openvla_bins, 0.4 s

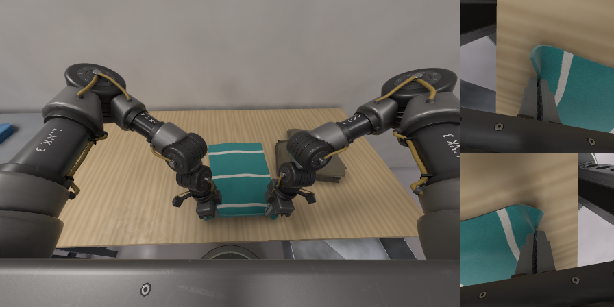R 140 210 558, -20 73 65, 3 67 -75, 3. L -54 214 556, 21 73 66, -3 -66 75, 3. Base. Head 0 52. Camera 1419, 0 -62 -79

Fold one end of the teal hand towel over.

127 103 123 119 128 128 0 127 104 122 120 129 128 14 128 128 128 128 128
